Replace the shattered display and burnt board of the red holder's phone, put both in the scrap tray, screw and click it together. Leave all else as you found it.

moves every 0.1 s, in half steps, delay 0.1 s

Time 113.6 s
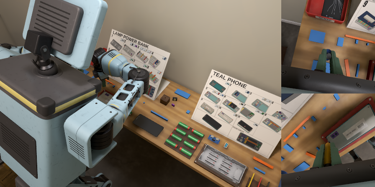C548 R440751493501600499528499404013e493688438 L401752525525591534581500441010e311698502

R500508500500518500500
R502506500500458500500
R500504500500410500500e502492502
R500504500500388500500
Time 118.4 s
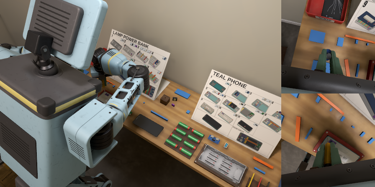C548 R440751493501600499599499510013e493684439 L401752525525590534581500441010e311698502

R500500500500616502500
R500500500498614500500
R500500500498614500500e498506500
R500500502500616500500
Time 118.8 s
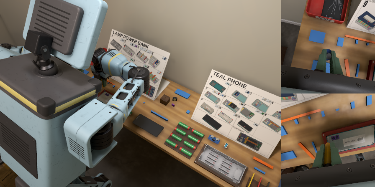C548 R440751493501600499565499424013e493686439 L401752525525591534581500441010e311698502

R500500502500608500500
R500506500500568500500e500504500
R500508500500518500500
R500506498500456500500
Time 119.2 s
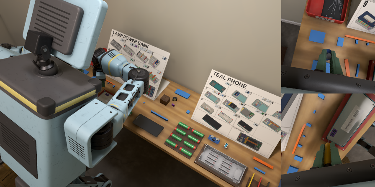C548 R440751494501600500510500400013e493687439 L401752525525591534581500441010e311698502

R500504500500410500500
R500504500500388500500e500492502
R500504498502384500500
R500504498502382500500
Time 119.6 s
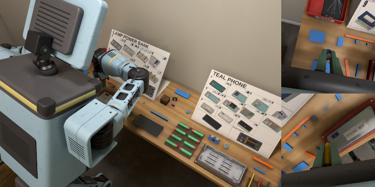C548 R440751493501600499567499426013e494686439 L401752525525591534581500441010e311698502

R500504500500384500500e498492502
R500504500500384498500
R500504498500382498500
R500504498500382500500e500494500
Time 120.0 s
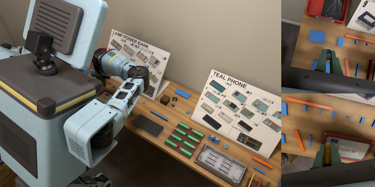C548 R440751493501600500600499502013e493684439 L401752525525590534581500442010e311698502

R502504500500382500500
R502504500500384500500
R502504500502384498500e498496502
R502504500502384498500
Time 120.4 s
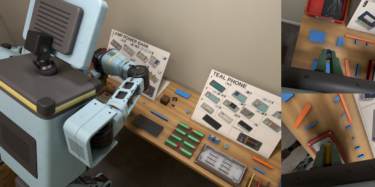C548 R440751493500600499564500577013e493683439 L401752525525591534581500441010e311698502

R502504500500382498500
R502504500500384498500e498496502
R502504500502384498500
R500504500502384498500
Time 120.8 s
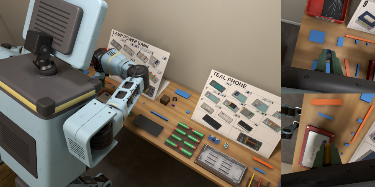C548 R440751493500600499494501600013e493683439 L401752525525591534581500441010e311698502

R500504502500384500500e498494502
R500504502500382500500
R500504500502384498500
R500504500504384499500e500496500
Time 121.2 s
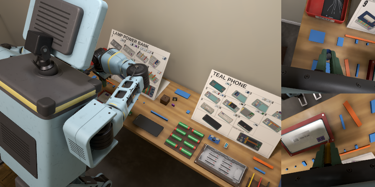C548 R440751494500600499415501552013e493682440 L401752525525591534581500441010e311698502

R500504500502392500500
R500504502500430500500
hold
hold
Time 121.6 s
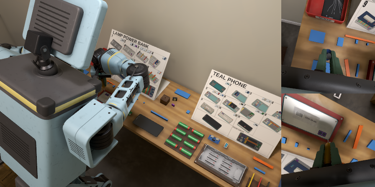C548 R440751493501600499400501494013e493681440 L401752525525590534581500441010e311698502

hold
R500500500
R500496500502506500500
R500494500500546500500
R500496502500590500500e500496500
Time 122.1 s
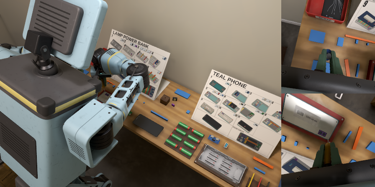C548 R440751493501600500400501494013e493681440 L401752525525591534581500441010e311698502

R500500500500612500500
R500500500498614500500
R502500500498614502500e500500500
R500500500498614502500
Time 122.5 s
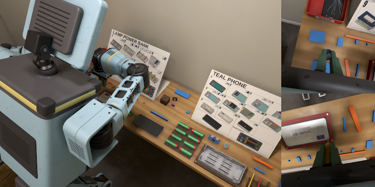C548 R440751494501600499430501571013e493681440 L401752525525591534581500441010e311698502

R500500498498614500500
R500500498498616500500e502502500
R500500498500616500500
R500500498500616500500
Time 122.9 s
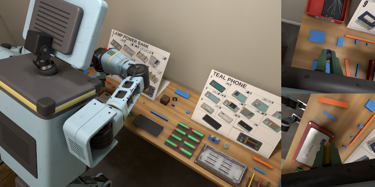C548 R440751493501600499497501600013e493682439 L401752525525591534581500441010e311698502

R500498500498614500500e498502500
R500500500498616500500
R498500500498616500500
R498502498500614502500e502504498
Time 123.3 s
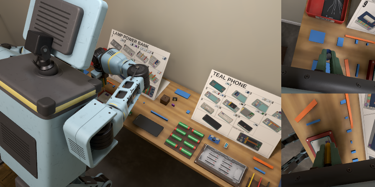C548 R440750493501600500574500567013e493682439 L401752526525590534581500442010e311698502

R500500500500616500500
R500500500498616500500
R498500500498614502500e500506500
R500500502500614500500
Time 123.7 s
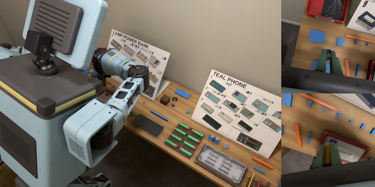C548 R440751493501600499599499488013e493684439 L401752525525591534581500441010e311698502

R500500500500616500500
R500500500500616500500e500504500
R500500500500616500500
R500500502500606500500
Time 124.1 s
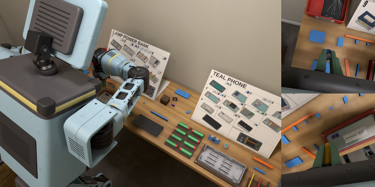C548 R440751493501600500547499412013e493685439 L401752525525591534581500441010e311698502

R500504500500568502500
R500508500500516500500
R500506500500456500500e498494502
R500504500500410500500
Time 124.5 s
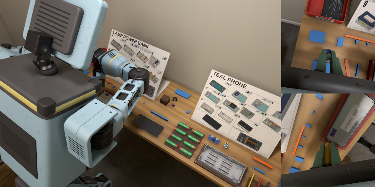C548 R440751493501600500510500401013e493687439 L401752525525591534581500441010e311698502

R500504500500388500500
R500504498500384500500e500492502
R500504498502384500500
R500504498502384500500
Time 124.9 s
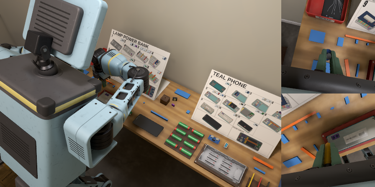C548 R440751493500600500581499442013e494684439 L401752525525591534581500441010e311698502

R500504498500382498500e498494502
R500504500500382498500
R502504500500382498500
R502504500500384500500e500494502
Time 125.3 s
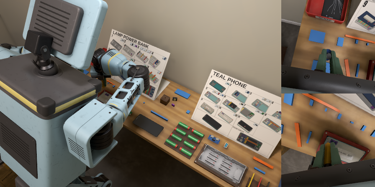C548 R440751493501600500599499513013e493684439 L401752525525590534581500441010e311698502

R502504500500384500500
R502504500500384498500
R500504500502384498500e498496502
R502504500502384498500
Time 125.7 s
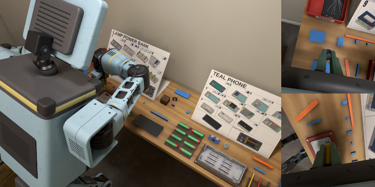C548 R440751493500600499555500583013e493683439 L401752525525591534581500441010e311698502

R502504500502382498500
R502504500500382498500e498496502
R502504500500382498500
R500504500500384498500
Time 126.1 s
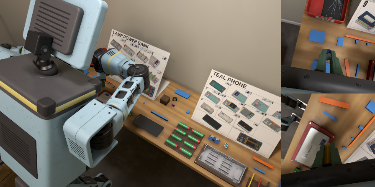C548 R440751493500600499463501593013e493682440 L401752525525591534581500441010e311698502

R500504500502384500500e498496500
R500504500502382500500
R500504500502382500500
R500504502500392498500e498498502
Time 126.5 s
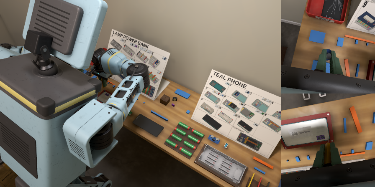C548 R440751493500600500410500543013e493681439 L401752526525590535581500442010e311697502

R500504502500432498500
hold
hold
hold
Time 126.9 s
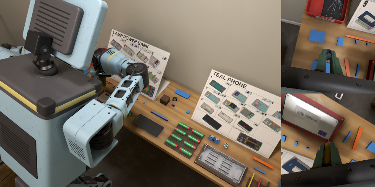C548 R440751494501600499400501492013e493681440 L401752525525590534581500441010e311698502

R500500500
R500496500502506500500
R500494500500546500500
R502496500500590500500e500498500
R500500500500612500500
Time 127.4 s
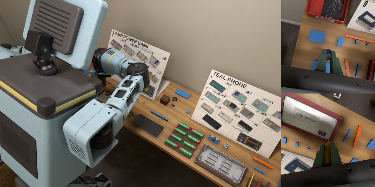C548 R440751494501600500400501506013e493681440 L401752525525591534581500441010e311698502

R500500500500616502500
R500500500498616502500e500500500
R502498500498616500500
R500498500498614500500
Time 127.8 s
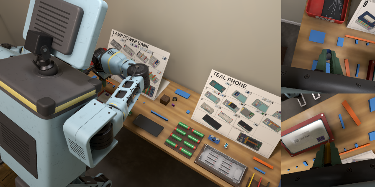C548 R440751493500600500438500579013e493681439 L401752525525591534581500441010e311698502

R500502498498614500500e500504500
R500500498500616500500
R500500500500614500500
R498500500498614502500e500502500
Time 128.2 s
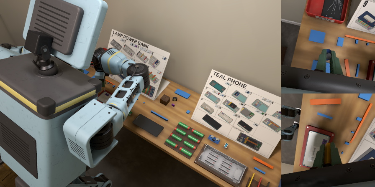C548 R440750493501600500529500596013e493682439 L401752525525591534581500441010e311698502

R500502500498616502500
R500500500498616500500
R500500498498614500500e500502500
R498500498500616500500
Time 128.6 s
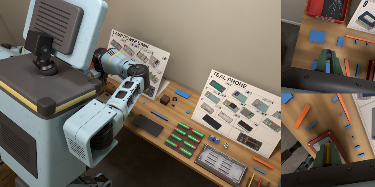C548 R440751493501600499591500541013e493683439 L401752525525591534581500441010e311698502

R498500500500616500500
R500500500498616500500e498504500
R500500502498614500500
R500500502500616500500e500502500
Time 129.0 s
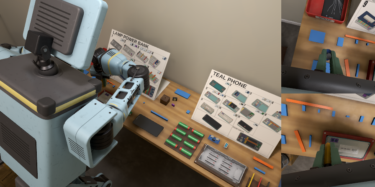C548 R440751493501600499595499468013e493683439 L401752525525590534581500441010e311698502

R498500500500616500500
R500498500500616500500
R500500500500606502500e500504498
R500506500500568500500
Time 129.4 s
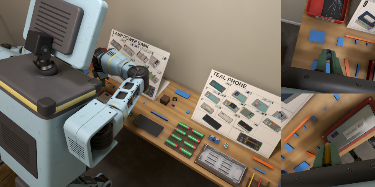C548 R440750493501600499537499407013e493685439 L401752525525591534581500441010e311698502

R500508500500516500500
R500508498500456500500
R500504500500410500500
R500504500500388500500e500492502
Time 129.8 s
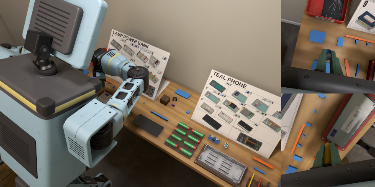C548 R440751493501600500531500405013e493685439 L401752525525590534581500441010e311698502

R500504500502384500500
R500504498502382500500
R500504498502382500500e502494500
R502504500500382500500
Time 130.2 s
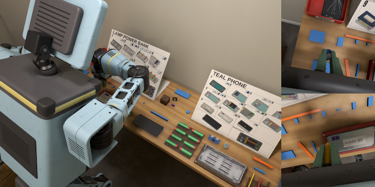C548 R440751493500600500592500460013e494683439 L401752525525591534581500441010e311698502

R502504500500382498500
R502504500500382498500
R502504500502382498500e500492502
R502504500502384498500
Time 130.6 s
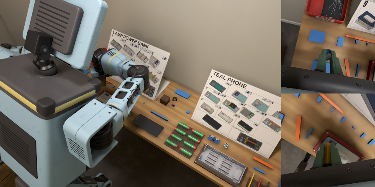C548 R440751493500600500590500543013e493683439 L401752525525591534581500441010e311698502

R502504500500382498500
R502504500500382498500e498496502
R502504500500382500500
R502504500502382500500
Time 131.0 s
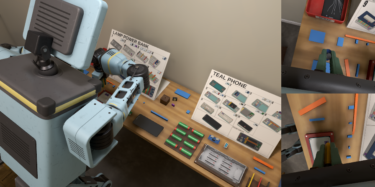C548 R440751493500600499527500596013e493682440 L401752525525591534581500441010e311698502

R502504500502382498500e498496500
R500504500502382498500
R500504502500382498500
R500504500500384498500e498498502
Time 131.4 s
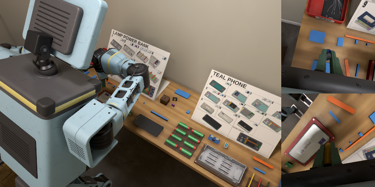C548 R440751493500600500453500588013e493681439 L401752526525590535581500442010e311697502

R500504500502382500500
R500504500502382500500
R500504500502392500500e498496502
R500504500500432500500
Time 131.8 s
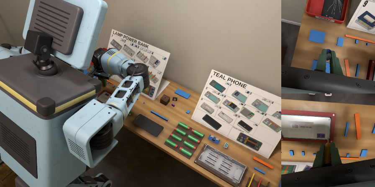C548 R440751494501600500403501522013e493681440 L401752525525591534581500441010e311698502

R500504500500474500500
hold
R500504500500498500500
hold
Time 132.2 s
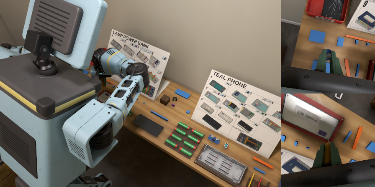C548 R440751494500600499400500492013e493680440 L401752525525591534581500441010e311698502

hold
R498502498
R498500498
R496498498
R496494498
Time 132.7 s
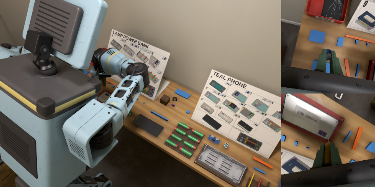C548 R440751493501600499400501492013e493680440 L401752525525591534581500441010e311698502

R498488498
R499486496500508500500
R498490498500548500500
R498494498498590500500e502496500
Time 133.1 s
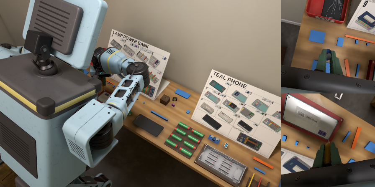C548 R439749493501600500400501494013e493679440 L401752525525590534581500441010e311698502

R499496496498612500500
R497496494498614500500
R495496491500612500500e502498498
R493498489500610500500e502496498
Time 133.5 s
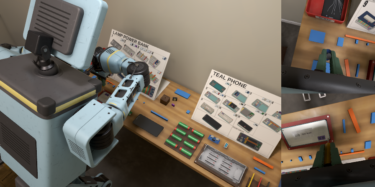C548 R439748492501600499430501571013e494679440 L401752525525590534581500441010e311698502

R493498489498610500500e502496498
R492500487498610502500e502500500
R492498487498610500500e504500499
R490498487498610500500e502502498
